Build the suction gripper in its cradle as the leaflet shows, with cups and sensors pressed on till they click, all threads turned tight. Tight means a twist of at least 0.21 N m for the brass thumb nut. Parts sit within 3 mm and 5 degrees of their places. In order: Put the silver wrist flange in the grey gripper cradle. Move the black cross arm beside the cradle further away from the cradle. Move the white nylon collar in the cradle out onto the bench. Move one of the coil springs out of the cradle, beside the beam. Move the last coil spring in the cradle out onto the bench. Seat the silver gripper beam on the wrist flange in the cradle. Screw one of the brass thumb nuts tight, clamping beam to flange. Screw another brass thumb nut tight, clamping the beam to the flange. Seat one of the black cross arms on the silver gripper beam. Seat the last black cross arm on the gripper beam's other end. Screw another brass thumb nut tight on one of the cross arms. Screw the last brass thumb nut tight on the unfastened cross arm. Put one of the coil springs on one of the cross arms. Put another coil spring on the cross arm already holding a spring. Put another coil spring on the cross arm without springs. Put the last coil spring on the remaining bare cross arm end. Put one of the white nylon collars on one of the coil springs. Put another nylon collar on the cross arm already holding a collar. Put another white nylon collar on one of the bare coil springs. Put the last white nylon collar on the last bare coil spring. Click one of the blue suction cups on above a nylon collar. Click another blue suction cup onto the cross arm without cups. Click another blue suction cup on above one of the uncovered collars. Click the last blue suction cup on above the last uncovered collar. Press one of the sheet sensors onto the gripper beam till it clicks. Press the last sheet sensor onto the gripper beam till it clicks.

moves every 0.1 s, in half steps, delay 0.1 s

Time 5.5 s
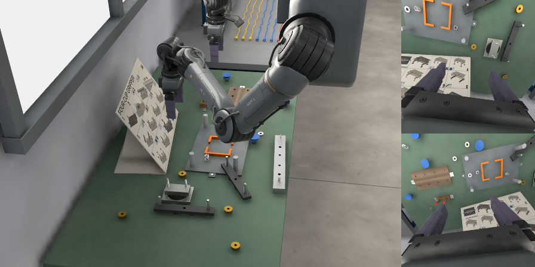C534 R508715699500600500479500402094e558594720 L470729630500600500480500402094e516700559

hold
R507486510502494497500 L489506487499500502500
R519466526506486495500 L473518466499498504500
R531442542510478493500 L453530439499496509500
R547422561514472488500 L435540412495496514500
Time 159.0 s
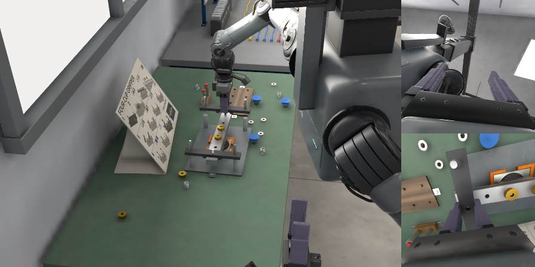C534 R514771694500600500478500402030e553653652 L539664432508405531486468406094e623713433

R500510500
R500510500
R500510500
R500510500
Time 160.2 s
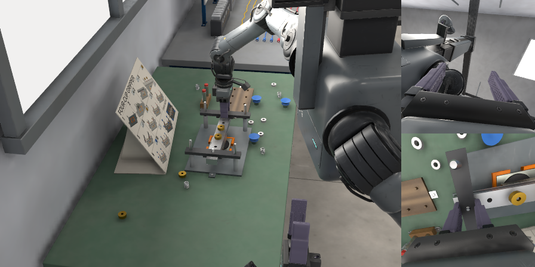C534 R514777695501600499478499402030e551658651 L539664432508405531486468406094e623713433

hold
hold
hold
hold
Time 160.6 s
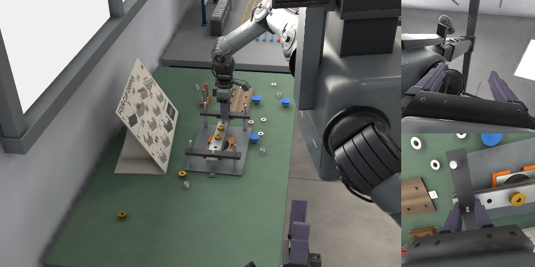C534 R514777694500600500478500402030e552657651 L539664431508405531486468406094e623713433

hold
R498500501
R497502503
hold
R497498500
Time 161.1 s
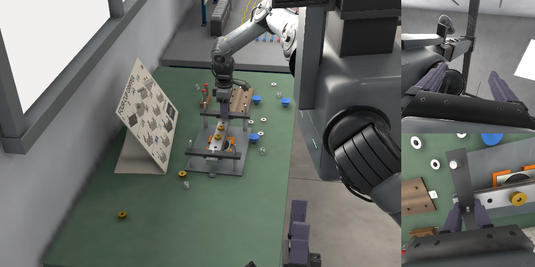C534 R514777694501600500478500402030e551658651 L539664432508405531486468406094e623713433

R500498500
hold
R503498500
hold
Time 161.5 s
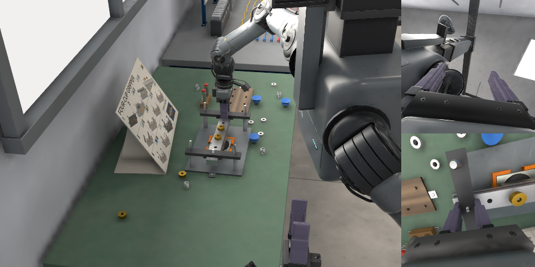C534 R514777694500600500478500402030e551658651 L539664432508405531486468406094e623713433

hold
R498498501
hold
hold
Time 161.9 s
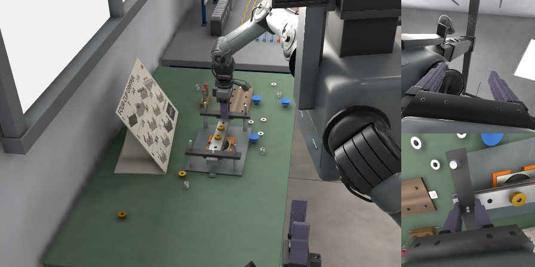C534 R514777694500600500478500402030e551658651 L539664432508405531486468406094e623713433

hold
R498496501
R500492500
R500488500
R500488500
R498488501
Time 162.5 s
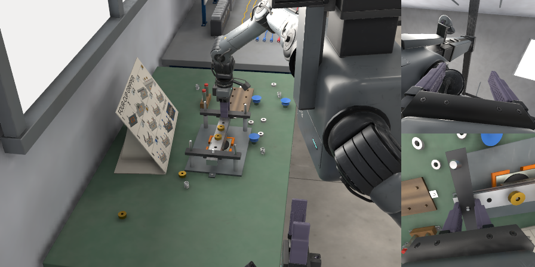C534 R514776694501600500478500402030e552656651 L539664432508405531486468406094e623713433

hold
hold
R500504500
R500508500
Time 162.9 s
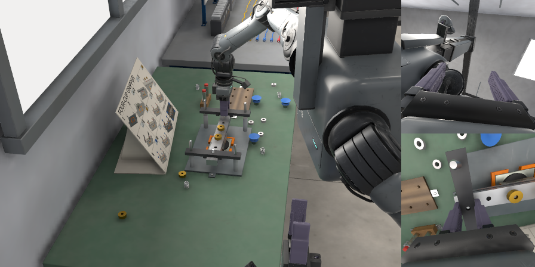C534 R514774694500600500478500402030e552656651 L539664432508405531486468406094e623713433

R500510500
R500510500
R500510500
R500510500
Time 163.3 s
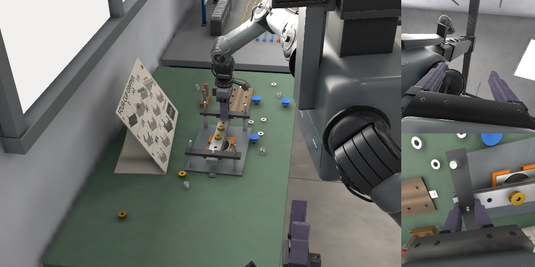C534 R514777694501600500478500402030e551657651 L539664432508405531486468406094e623713433

hold
hold
R500502500500500500510
R500502500500500500508
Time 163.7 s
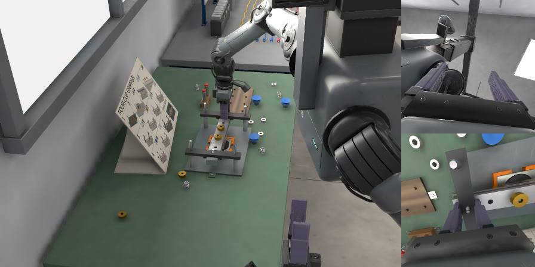C534 R514778694500600500478500402030e551658651 L539664432508405531486468406094e623713433

hold
hold
hold
hold
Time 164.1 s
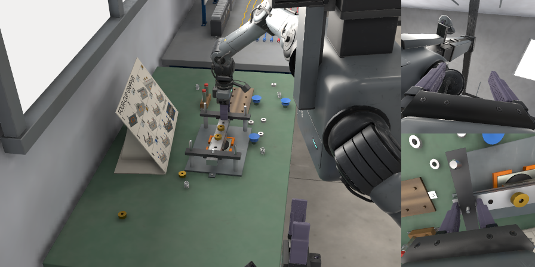C534 R514778694500600500478500402038e551659651 L539664432508405531486468406094e623713433

R500494500
R500474500
R498450501
R498426501
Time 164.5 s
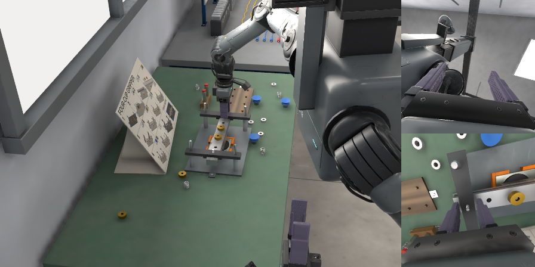C534 R514774694500600500478500402038e552657651 L539664431508405531486468406094e623713433

R500416500
R500428500
R502450499
R500474497
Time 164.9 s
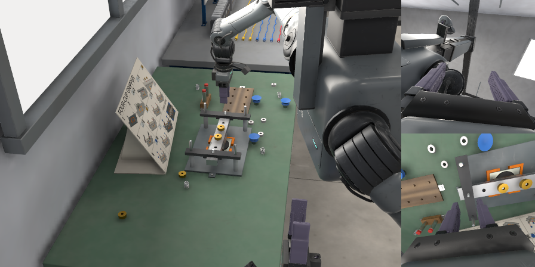C534 R514758695500600500478500402038e557644652 L539664432508405531486468406094e623713433

hold
hold
hold
R501504502 L500504500
R500518500e500518500 L500518500e500518500
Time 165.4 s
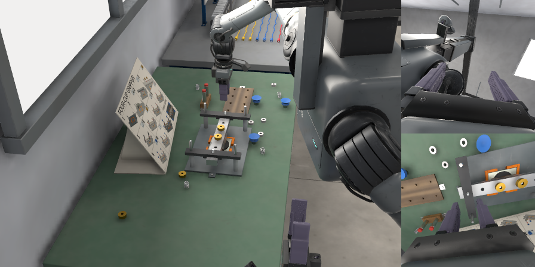C534 R514756694500600500478500402038e558642652 L539664432508405531486468406094e623713433

R500534500e503536500 L500534500e500536500
R502540499e503542500 L500538500e500544500
R500534500e500534500 L500534500e500536500
R500522500e500522500 L500522500e500522500
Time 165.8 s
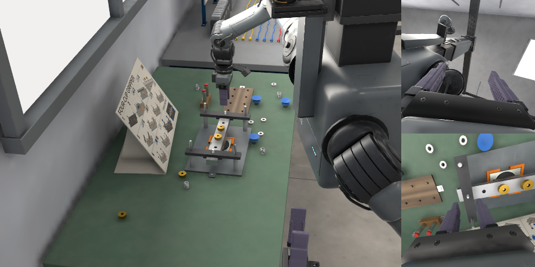C534 R514763694500600500478500402038e558649652 L539670432508405531486468406094e623719433

Le500508500
hold
hold
hold
R484492477500490500503
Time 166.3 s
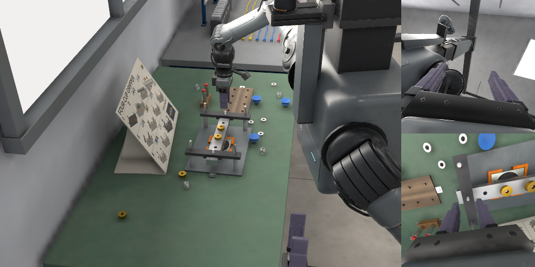C534 R514765694500600500478500402038e558651652 L539673432508405531486468406094e623722433

R465486454500478500500
R445488429500464500500
R433492411500454500500
R428496401500452500500
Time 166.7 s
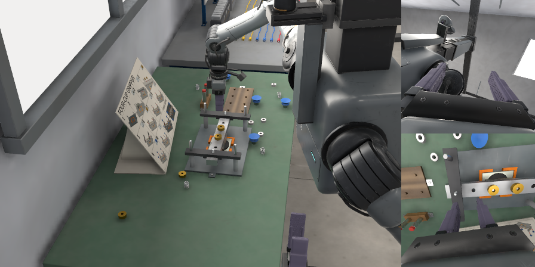C534 R507763685500600500494500400038e558650652 L539673432508405531486468406094e623722433

R427498400500452500500
R424498400500450500500
R424498400500450500500
R425498398499450498500
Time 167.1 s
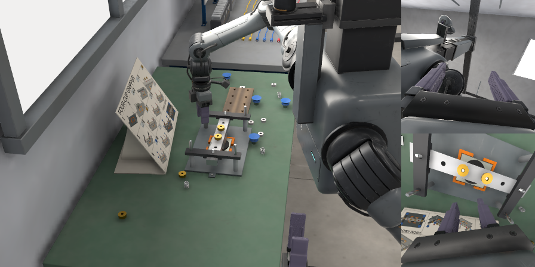C534 R490762663500600501532501405041e553656652 L539673432508405531486468406094e623722433

R425500398499450498500
R424502400498450501500
R424502400498450501500
R427502400500452500500e420538465
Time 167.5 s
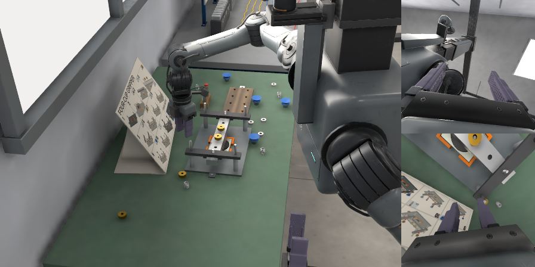C534 R473762640500600500566500425041e542670648 L539673432508405531486468406094e623722433

R425504398500452500500e414512461
R424502400500450500500e409500455
R427506400500450500500e406492448
R427508400500450500500e407484439
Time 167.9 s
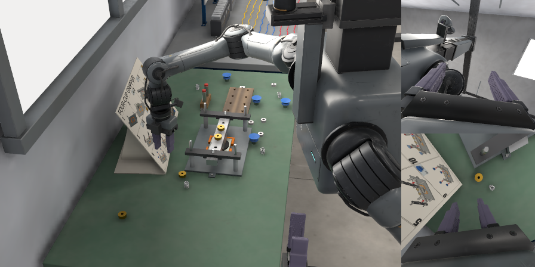C534 R457763617500600500589500455041e523675639 L539673432508405531486468406094e623722433

R425508401500452500500e409484429
R425512401500452500500e413496418
R426520403501450502500
R429532403500452503500
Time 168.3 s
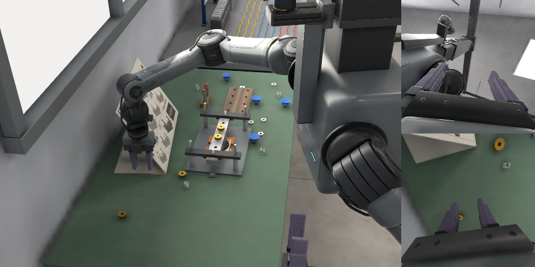C534 R440765595501600500600499492041e502672623 L539673432508405531486468406094e623722433

R434546409498456501500
R449568428500466500500
R465586451500478500500
R484584477500488500500
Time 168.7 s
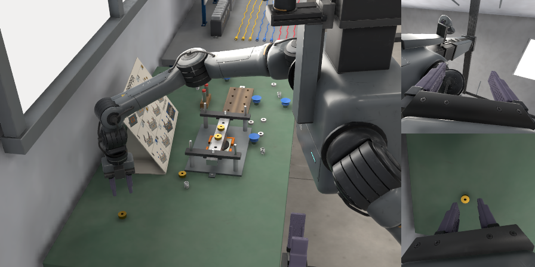C534 R425775576500600500597500525041e488678599 L538673432508405531486468406094e623722433

R496564495
R500534503
hold
hold
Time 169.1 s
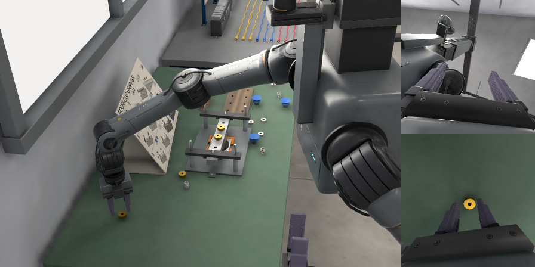C534 R423789573501600500595500531041e486685586 L539673432508405531486468406094e623722433

hold
R506514498
R509526495
R507528497
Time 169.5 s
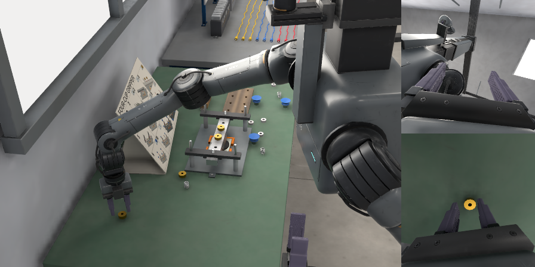C534 R423790573500600500595500530041e487686586 L539673432508405531486468406094e623722433

R502524499501500502500
R500514500
hold
hold
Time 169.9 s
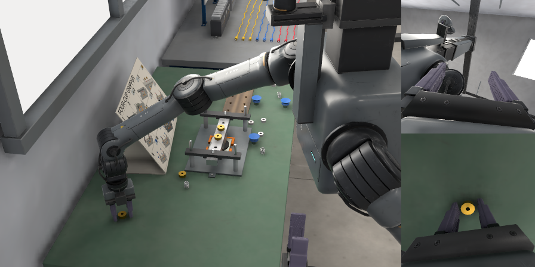C534 R424795572500600500595500531041e487689584 L539673432508405531486468406094e623722433

R500500500500500500460
hold
hold
hold
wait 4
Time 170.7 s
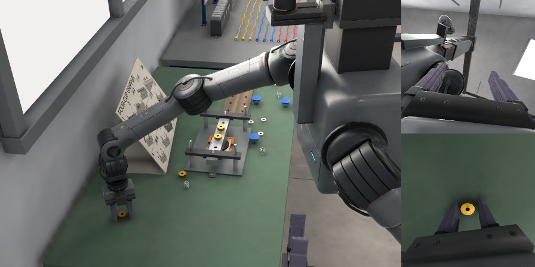C534 R425795572500600500595500531040e487689584 L539673432508405531486468406094e623722433

hold
hold
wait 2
R501470502500496500500
R509442508500488500500
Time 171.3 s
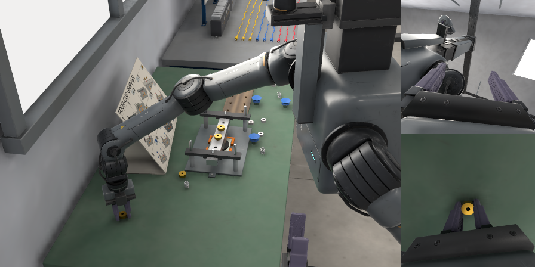C534 R425795572500600500595500531026e487689584 L539673432508405531486468406094e623722433

R532432530500464500500
R559436547499440498500
R578446561499420498500
R588456567499408498500
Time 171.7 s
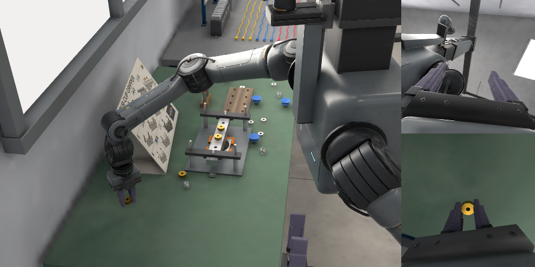C534 R432781578499600500584500555026e491679605 L539673432508405531486468406094e623722433

R595464572500402497500
R597468576500398497500
R596470574499398498500
R595472575500398500500
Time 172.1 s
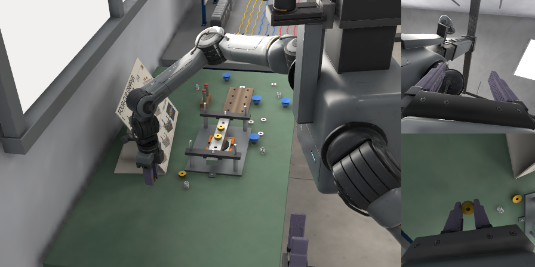C534 R452773593500600500525500597026e506669628 L539673432508405531486468406094e623722433

R595474575500400500500
R595476572500400497500
R595476572500400497500
R595476572500400500500
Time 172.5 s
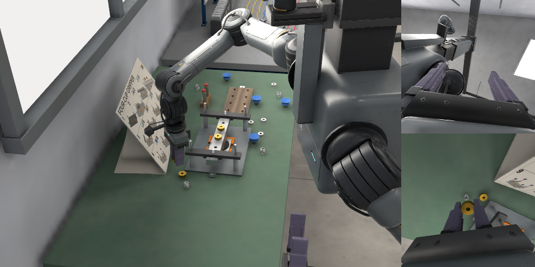C534 R473766610499600500449499586026e528663644 L539673432508405531486468406094e623722433

R592480572500402500500
R587482569502406499500
R570490554500424497500
R549502538499446498500
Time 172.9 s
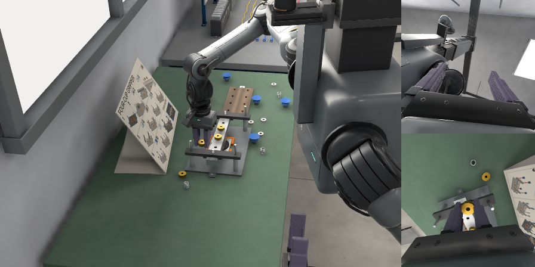C534 R494762626499600500404499528026e553658652 L539673432508405531486468406094e623722433

R524506520500470500500
R508502507
hold
hold
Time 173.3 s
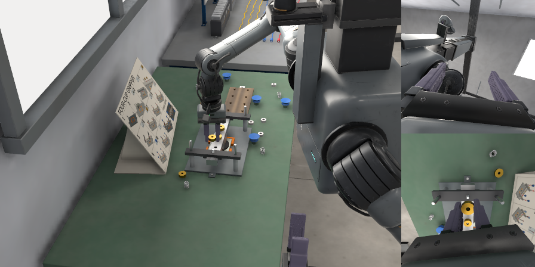C534 R500762631500600500400500503026e561657652 L539673432508405531486468406094e623722433

R500518500
R500536500
R500534500
R500524500
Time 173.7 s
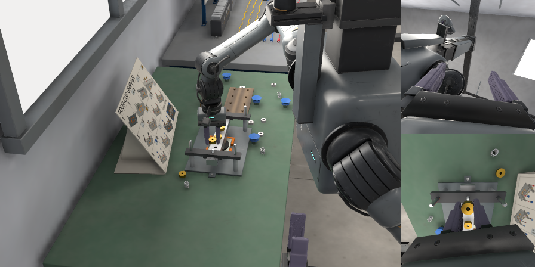C534 R501766631500600500400500503026e559658652 L539673432508405531486468406094e623722433

R501520502
R500520500
R499520498
R500518500
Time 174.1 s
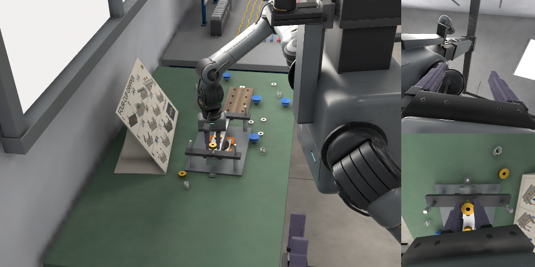C534 R501771631500600500400500503026e557659652 L539673432508405531486468406094e623722433

R500510500
hold
R500500500
hold
R500500500500508500500
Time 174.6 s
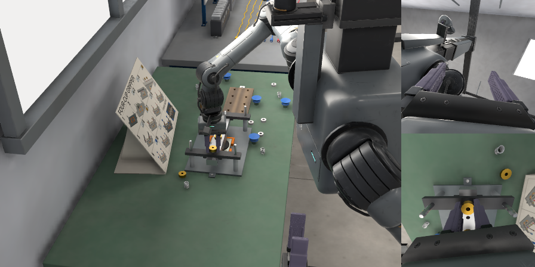C534 R501774631500600500400500503026e555659652 L539673432508405531486468406094e623722433

R500500500500546500500
R499500498500588500500
R499500498500606500500
R499500498500608500500
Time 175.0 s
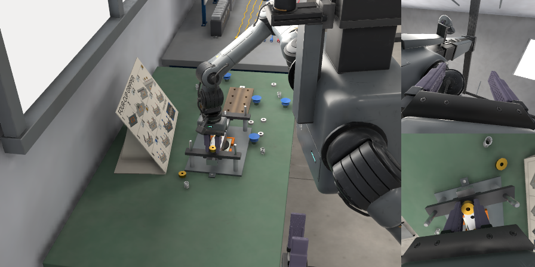C534 R501774631500600500407500538026e555659652 L539673432508405531486468406094e623722433

R499500498500608500500
R498500501500610500500
R500500500500610500500
R500500500501610502500
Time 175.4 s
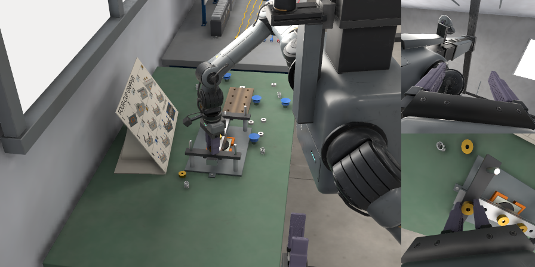C534 R501774631500600500466500594025e555659652 L539673432508405531486468406094e623722433

R500500500501608502500
R500500500500608500500
R500500500501610502500
R500500500501610502500
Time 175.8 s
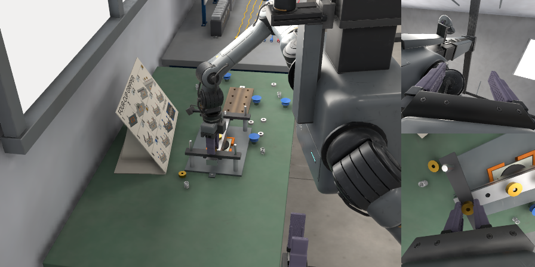C534 R501774631500600500548500588025e555659652 L539673432508405531486468406094e623722433

R500500500500610500500
R500500500500608500500
R500500500500608500500
R500500500500610500500
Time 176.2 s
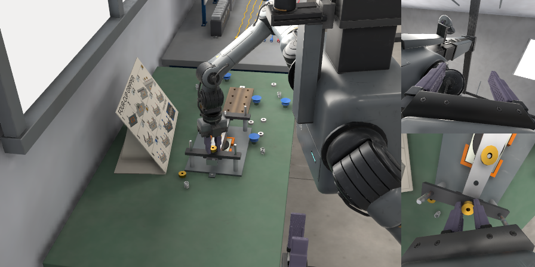C534 R501774631500600500597500522025e555659652 L539673432508405531486468406094e623722433

R500500500500610500500
R500500500500610500500
R500500500500608500500
R500500500498608501500
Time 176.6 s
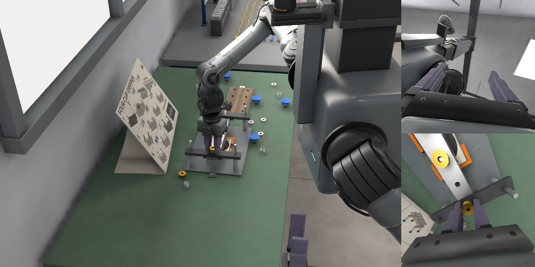C534 R501774631500600501581500442025e555659652 L539673432508405531486468406094e623722433

R498500501500610500500
R498500501500610500500
R498500501498610501500
R500500500500610500500
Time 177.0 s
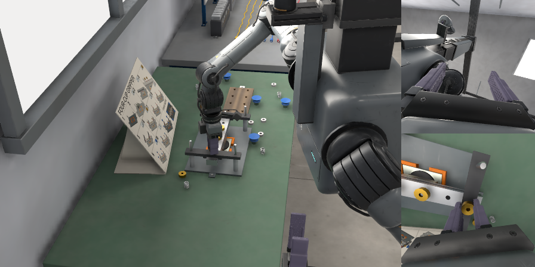C534 R501774631500600500511500401025e555659652 L539673431508405531486468406094e623722433

R500500500500610500500
R498500501500602500510e503502500
R498500501500562500509
R498500501500520500500
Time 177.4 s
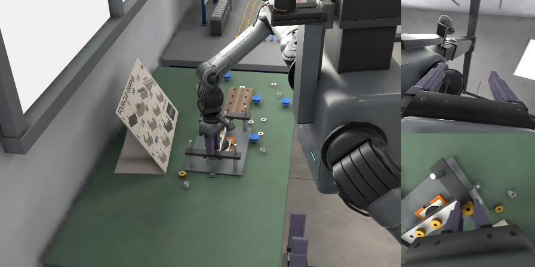C534 R501774631500600500434500425025e555659652 L539673432508405531486468406094e623723433

R500500500500504500500
R502500499500492500500
R501502502500452500500
R500500500500412500500
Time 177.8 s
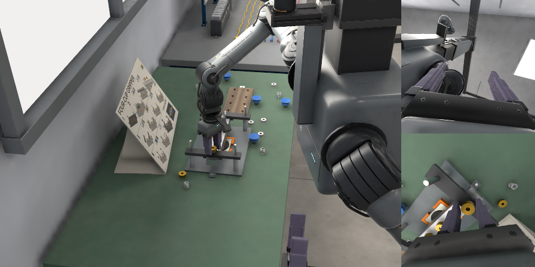C534 R500774631500600500429500430034e555659652 L539673432508405531486468406094e623723433

R500500500500394500500
R500500500500390500500
R500500500500390500500
R500500500500390500500
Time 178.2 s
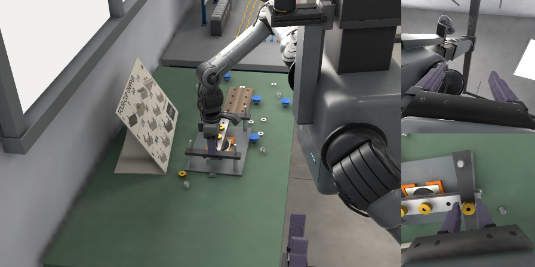C534 R501774631500600500496500400034e555659652 L539673432508405531486468406094e623723433

R500500500500392500500
R500500500500392500500
R500500500500390500500
R500500500500390500500
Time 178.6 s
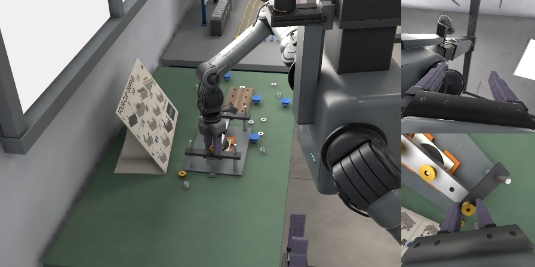C534 R501774631500600500572500431034e555659652 L539673432508405531486468406094e623723433

R500500500500390500500
R499500498500392500500
R500500500500392500500
R500500500500390500500
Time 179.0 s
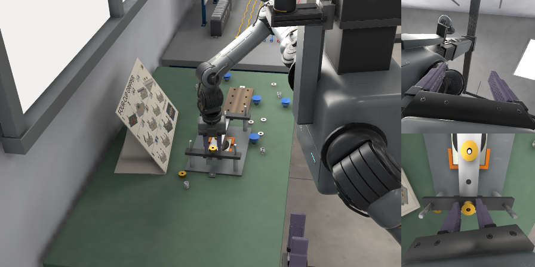C534 R500774631500600500600500509034e555659652 L539673432508405531486468406094e623723433

R500500500500390500500
R500500500500392500500
R500500500500392500500
R500500500500390500500
